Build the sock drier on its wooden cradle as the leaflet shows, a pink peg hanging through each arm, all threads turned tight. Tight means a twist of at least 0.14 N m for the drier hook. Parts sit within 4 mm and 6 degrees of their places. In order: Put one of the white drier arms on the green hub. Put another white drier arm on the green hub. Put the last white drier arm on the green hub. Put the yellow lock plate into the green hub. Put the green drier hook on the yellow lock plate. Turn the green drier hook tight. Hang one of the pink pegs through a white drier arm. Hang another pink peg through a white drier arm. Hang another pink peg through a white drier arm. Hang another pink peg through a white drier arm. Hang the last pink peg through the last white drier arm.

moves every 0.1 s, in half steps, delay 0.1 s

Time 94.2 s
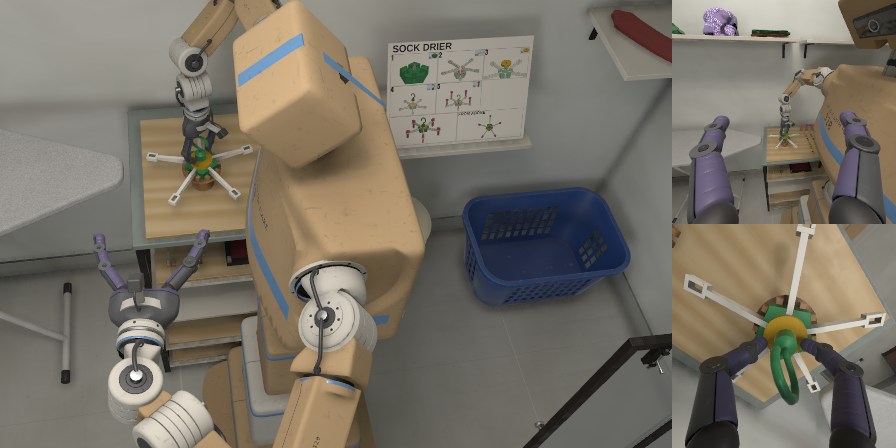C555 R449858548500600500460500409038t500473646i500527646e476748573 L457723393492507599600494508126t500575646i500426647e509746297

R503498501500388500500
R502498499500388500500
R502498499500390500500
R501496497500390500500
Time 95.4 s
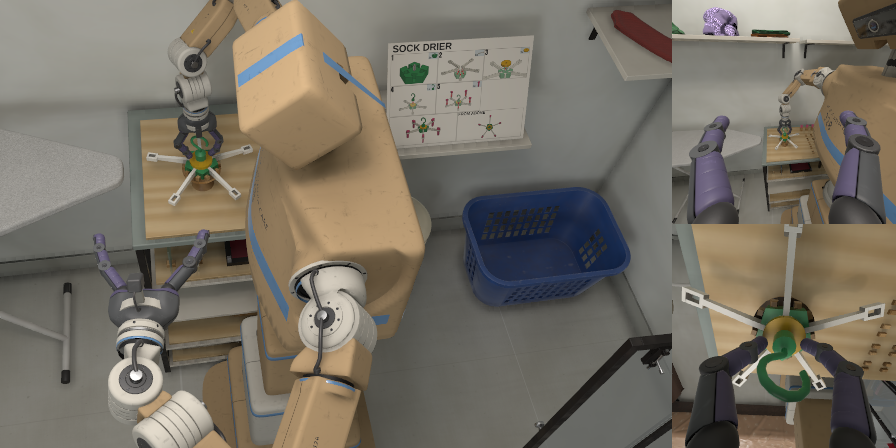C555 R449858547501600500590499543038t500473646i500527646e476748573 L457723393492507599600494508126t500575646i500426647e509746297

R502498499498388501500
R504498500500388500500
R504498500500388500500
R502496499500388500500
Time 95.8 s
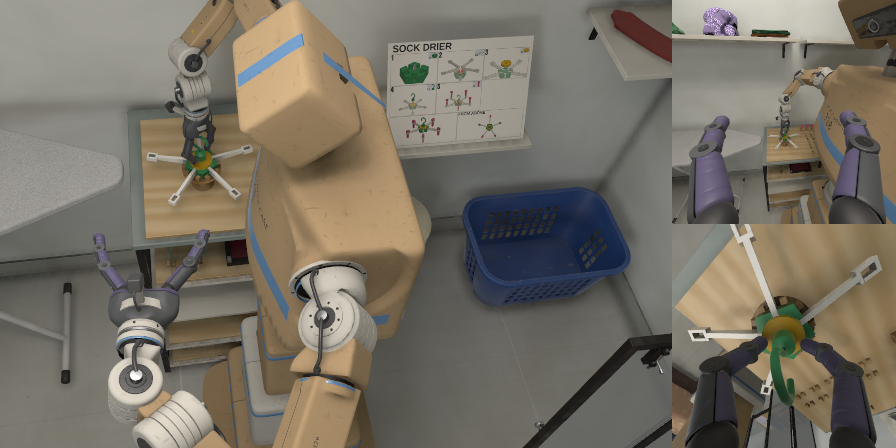C555 R449858547500600500541500591038t500473646i500527646e476748573 L457723393492507599600494508126t500575646i500426647e509746297

R502498499500396500500
R502498499498432501500
R503498501498474501500
hold
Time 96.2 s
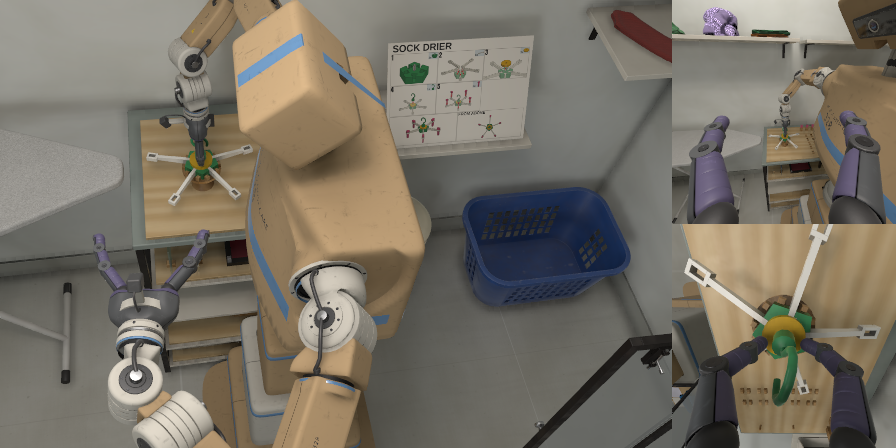C555 R449858547500600500481500598038t500473646i500527646e476748573 L457723393492507599600494508126t500575646i500426647e509746297

hold
Rt500505500i500496500
hold
Rt500505500i500496500
Rt500505500i500496500
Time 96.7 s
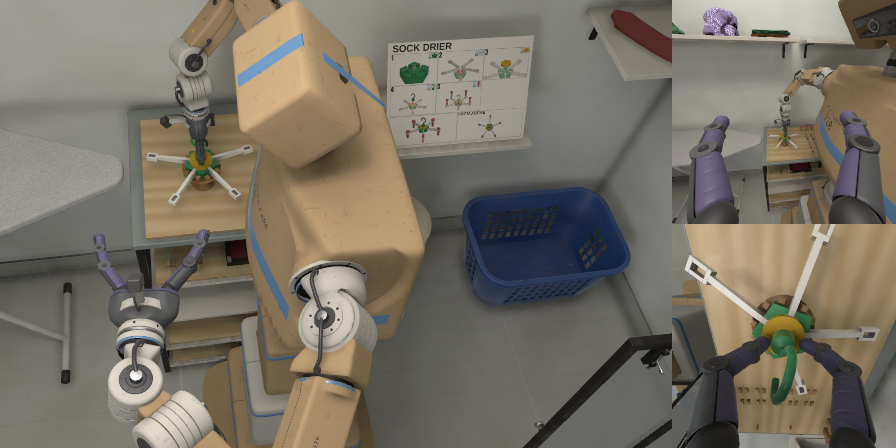C555 R449858547500600500481500598032t500476646i500525646e476748573 L457723393492507599600494508126t500575646i500426647e509746297

Rt500505500i500496500
Rt500499500i500496501
Rt500499500i500496501
Rt500504499i500497499
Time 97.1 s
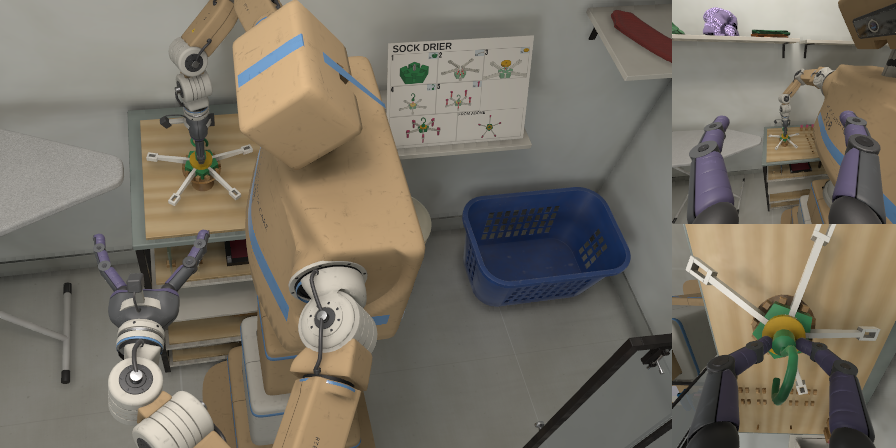C555 R449858547500600500481500598026t500478646i500520647e476748573 L457723393492507599600494508126t500575646i500426647e509746297

Rt500511497i500489496
Rt500516494i500482492
R502496499502508499500t500517494i500479491
R503496501502546499500t500517494i500478491
R503498501501586502500
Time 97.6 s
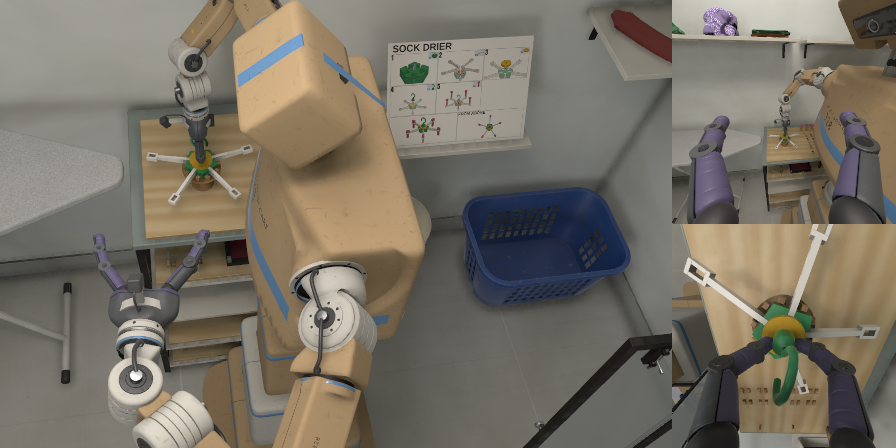C555 R449858547501600500495500600021t500481646i500519646e476748573 L457723393492507599600494508126t500575646i500426647e509746297

R503498501501606502500
R503496501500608500500
R503498501500610500500
R503498501500612500500
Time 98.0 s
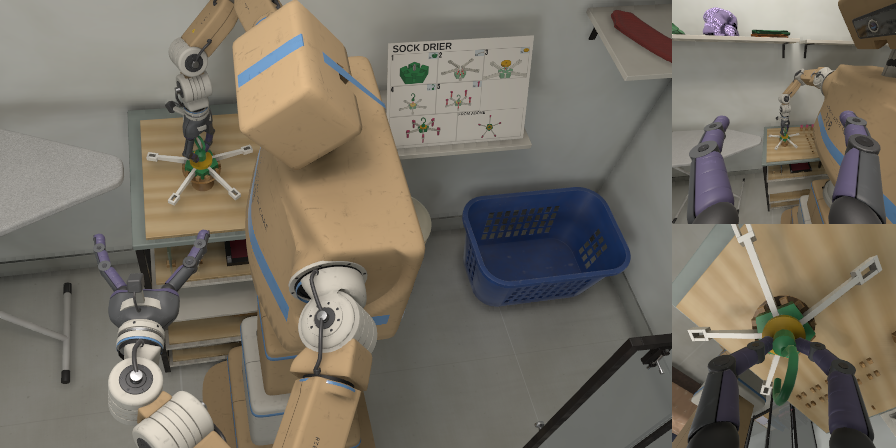C555 R449858547500600500558500581021t500481646i500519646e477748573 L457723393492507599600494508126t500575646i500426647e509746297

R503498501500610500500
R503498501502610499500e493496499
R503498501502612499500
R502498499500610500500
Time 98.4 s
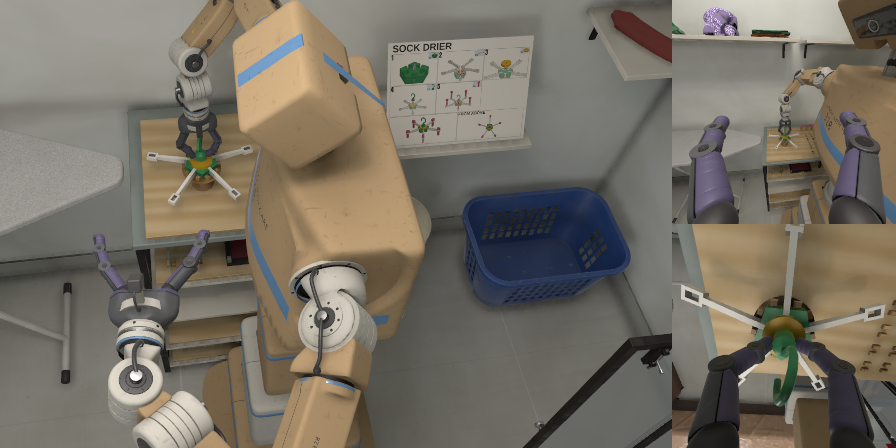C555 R449858547500600500599500514021t500481646i500519646e476748573 L457723393492507599600494508126t500575646i500426647e509746297

R504498498500612500500
R504496500500610500500
R503496501500610500500
R502498499500614500500
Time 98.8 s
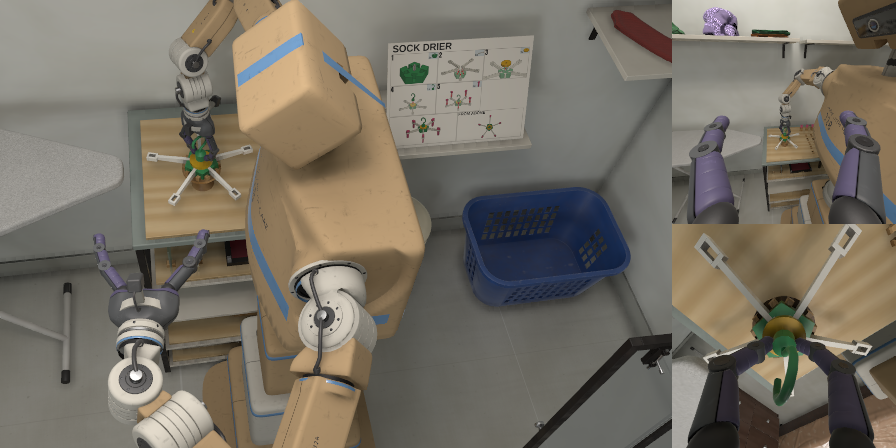C555 R449858547500600500573500431021t500481646i500519646e476748573 L457723393492507599600494508126t500575646i500426647e509746297

R502498499500612500500
R502498499500610500500
R502498499500610500500
R502496499500610500500
